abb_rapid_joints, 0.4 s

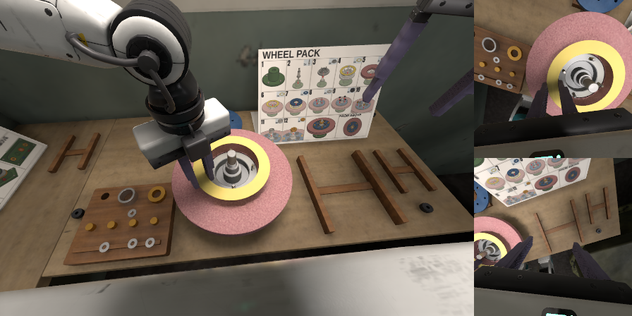R joints 149 61 -122 108 -59 103 69, 370 -320 302, 0 0 -100, -45 -89 0, 96. L joints 118 23 -105 118 -68 76 -63, 331 52 157, 0 0 -100, 47 -88 0, 25. Torso joints 382. Base. Head -5 54. Camera 143 -7 481, 58 -6 -81, -9 -100 0
T_ROB_R: MoveAbsJ [149.0,60.8,-121.7,107.7,-58.6,102.8,69.1], vmax, fine, tool0;
T_ROB_R: g_MoveTo 96.3;
T_ROB_L: MoveAbsJ [118.5,22.9,-104.6,118.4,-67.5,75.8,-62.9], vmax, fine, tool0;
T_ROB_L: g_MoveTo 24.5;
Set_torso [382.1];
Set_base [0.0,0.0,0.0];
Set_head [-5.4,54.1];

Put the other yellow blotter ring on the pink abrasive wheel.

T_ROB_R: MoveAbsJ [149.0,60.8,-121.8,107.7,-58.7,102.7,69.1], vmax, fine, tool0;
T_ROB_L: MoveAbsJ [118.1,23.1,-105.1,118.8,-68.3,75.2,-62.7], vmax, fine, tool0;
T_ROB_L: g_MoveTo 0.4;
Set_base [-0.1,-0.1,0.0];
Set_head [-5.5,54.1];
